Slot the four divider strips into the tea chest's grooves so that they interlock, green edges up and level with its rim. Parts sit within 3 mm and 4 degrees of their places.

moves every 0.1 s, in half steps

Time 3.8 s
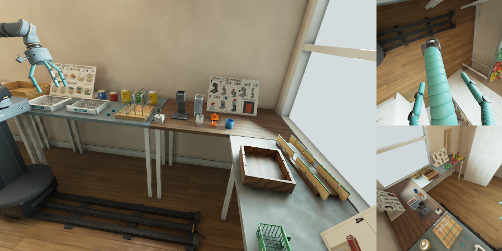C527 R324575487533593485590474535128e242519493

hold
B501500500
B504500500
B508500500
B512500500
B517500500
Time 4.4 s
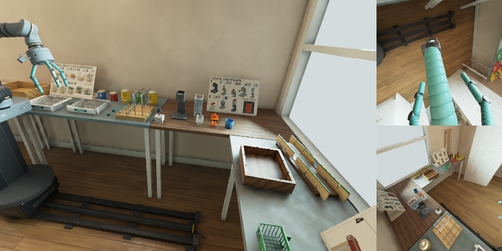C527 R326575487533593485590474535128e245519493

B521500500
B524500500
B528500500
B532500501
B535500501
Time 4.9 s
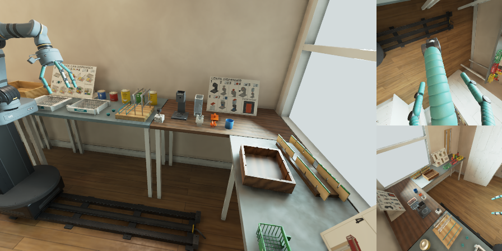C527 R341575485533593485590474536128e259519491

B539500500
B542500500
B546500500
B549500500
B552500501
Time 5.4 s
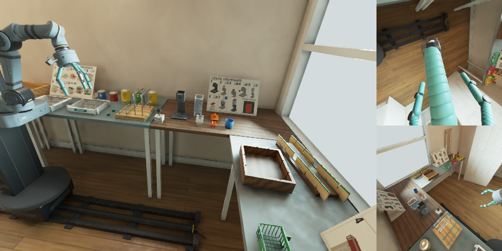C527 R364575482533593485590474536128e283519488

B554500501
B558500500
B560500500
B563500501
B565499501
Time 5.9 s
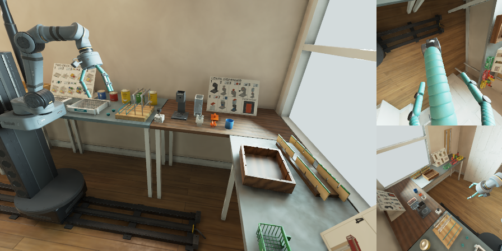C527 R396575479533593485590474536128e315519484

B567499500
B568500500
B569500501
B572500501
B573500501
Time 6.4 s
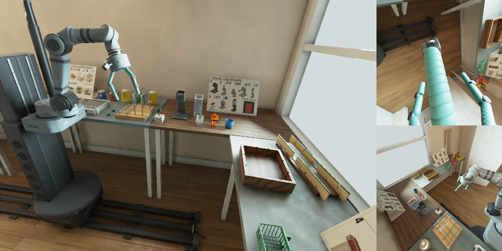C527 R434575474533593485590474536128e352519479

B574499500
B575499500
B575500501
B575500501
B575499501
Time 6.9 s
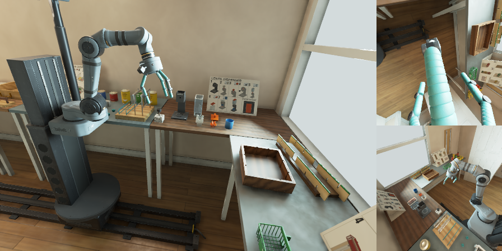C527 R475575469533593485590474536128e393519474

B575499500
B576500500
B575500501
B574499501
B572499500
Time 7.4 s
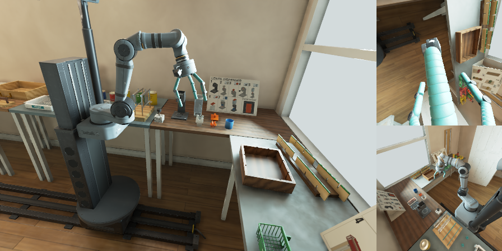C527 R511575465533593485589474536128e433519469

B571499500
B570499501
B569500501
B567499501
B565499500
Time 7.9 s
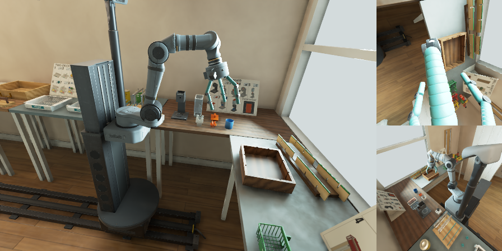C527 R549575460533593485589474537128e471519464

B563500500
B561499500
B558499501
B555499501
B552499501
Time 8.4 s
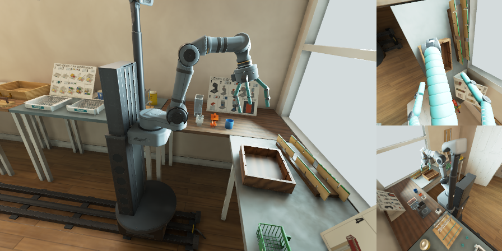C527 R583575455533593485589474537128e504519460

B548500500
B545499500
B542499500
B539500500
B536499500
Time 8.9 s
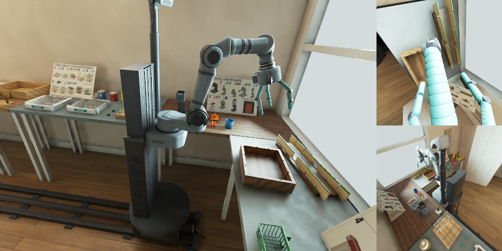C527 R607575452533593485589474537128e528519457

B532499501
B528500501
B524500500
B520500500
B516500500
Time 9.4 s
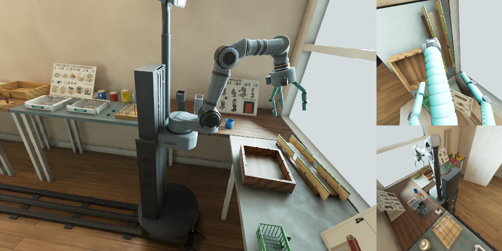C527 R623575451533593485589474537128e542519455

B512499500
B508499500
B504501500
hold
hold
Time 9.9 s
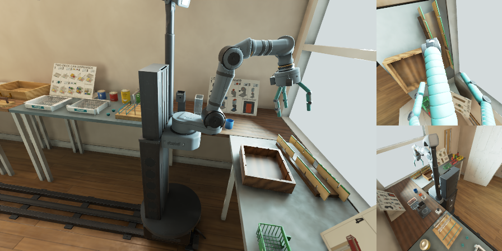C527 R628575450533593485589474537128e546519455

hold
hold
hold
hold
B506499500
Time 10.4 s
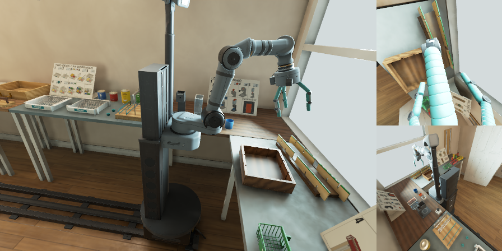C527 R628575450533593485589474537128e546519455

B512499500
hold
hold
hold
hold
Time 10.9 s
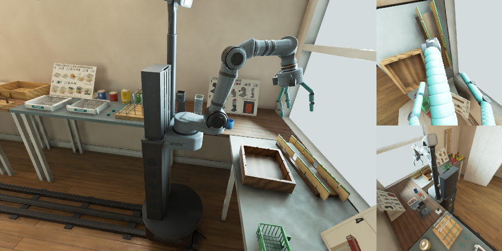C527 R630575449533593485589474537128e549519454

hold
hold
hold
hold
hold
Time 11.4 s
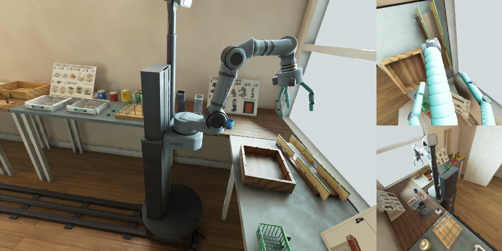C527 R631575449533593485589474537128e549519454

R512516503504502505460
R527534506510506507460
R545558508516510510460
R560574512522512514460
R571588516529514515460
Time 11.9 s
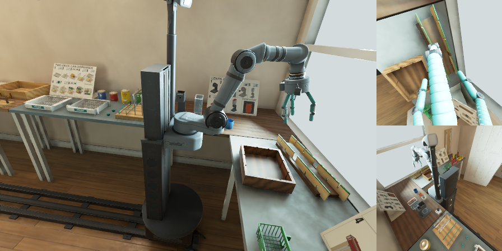C527 R640586451524597494594479528105e564523453

R578596517533516516460
R582600516535518515460
R582598516534518511460
R575590516530516508460
R564576515527516507461
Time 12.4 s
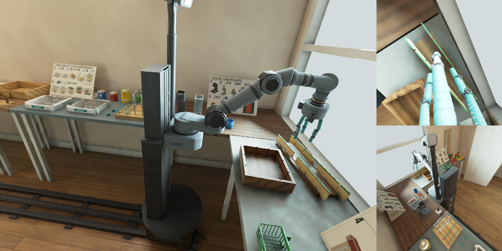C527 R660612456510597521599488507060e594544447

R549556511521512504500
R536536506515508500500
R520516504508504499500
hold
hold
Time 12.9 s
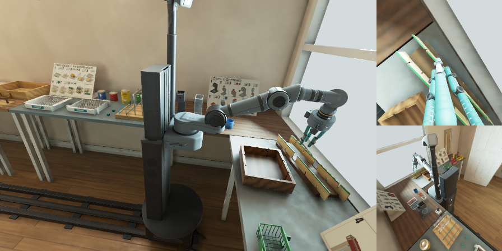C527 R668621458509594532600491500030e603559444

hold
hold
hold
R501512508501502502500
R504526518502502505500
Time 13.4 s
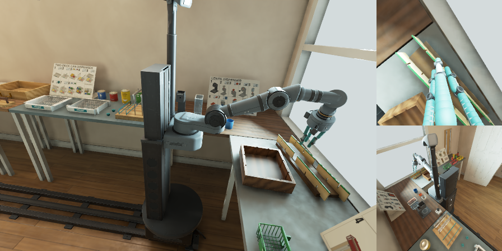C527 R668622459509594532600491499030e604559445

R504542523
R503550521499500503470
R501540513
R501526506
hold
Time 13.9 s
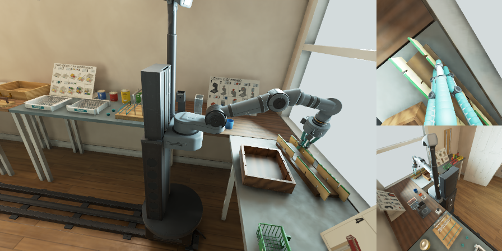C527 R669633463507594532600493499019e605561447

R500502500
hold
hold
hold
hold
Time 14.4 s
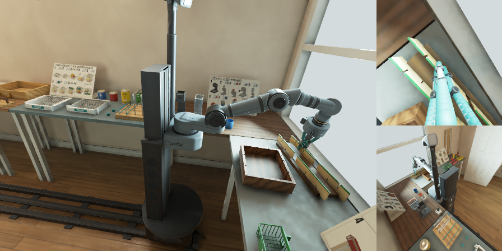C527 R668633463507594532600493499009e605561447

R500478500501500497500
R498452501500500496500
R489424496499508494500
R481412491498518496500
R466434483499538498500e434418490
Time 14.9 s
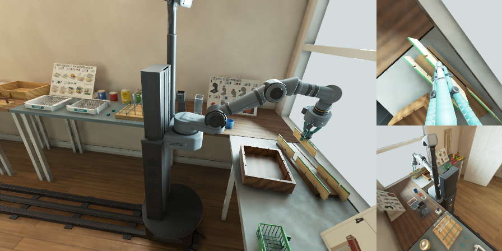C527 R667618462513594531599489492009e599550447

R454466477500556500500
R447486469503568501500
R441494467503576503500
R437502467502582504500
R435502463502584504500
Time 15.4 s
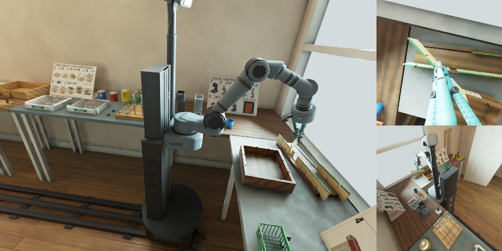C527 R653614454529594518573490433009e574529446

R435502463502582505500
R435502463504582505500
R436502465503584503500
R435502463502584504500
R435502463502584504500
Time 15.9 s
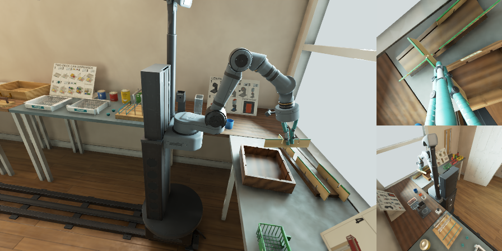C527 R633614443533594494497495400009e557520453

R435504463503584501500
R433504462503584501500
R433502462501584502500
R433502462501586502500
R433502464501586502500
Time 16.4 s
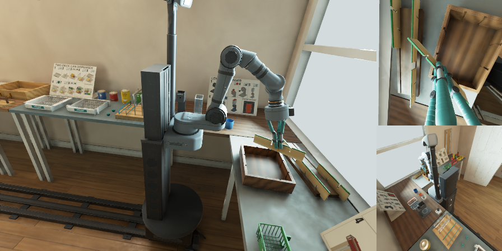C527 R615614433521594475426498432009e549519463

R433502464500586500500
R431502463500586500500
R432502465500582500500
R436502465500578500500
R447508471500566500500
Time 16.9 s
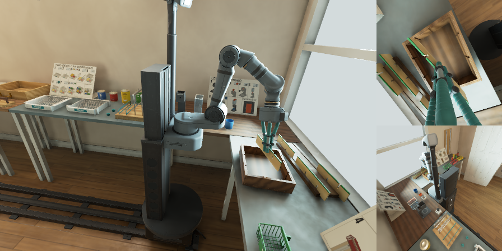C527 R598615424500595468400500501009e548519466

R463516482500546500500
R478518490498526501500
R491508495498512501500
hold
hold
hold
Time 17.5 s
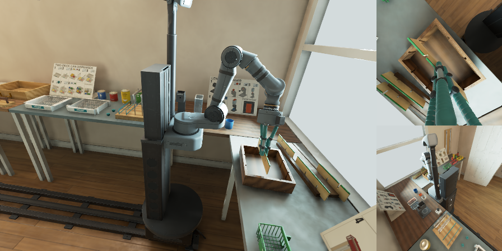C527 R594618422494595468402500519009e551519465

R497506499502500499500
R495510498504500500500
R497514497504500500500
R499516498
R500520500
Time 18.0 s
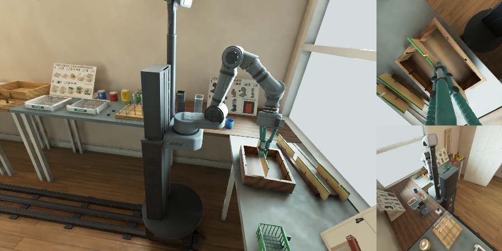C527 R594621421494595470402500519009e552519464

R501526502
R501532502
R500536500
R500536500
R500532500
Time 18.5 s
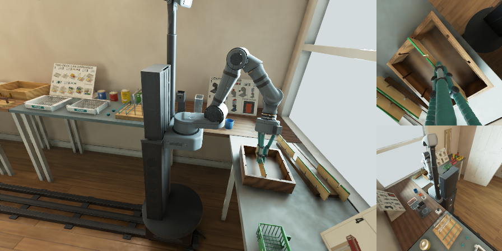C527 R593629421494595470402500519009e557520462

R501524502
R501516502500500500512
R500508500
hold
hold
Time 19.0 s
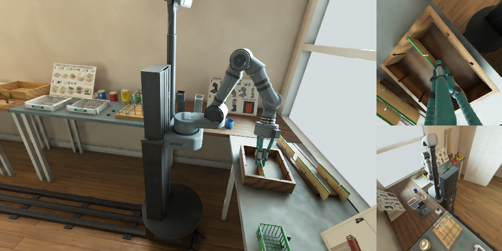C527 R594633421494595470402500519021e560521461

hold
hold
hold
R500488500
R500474500
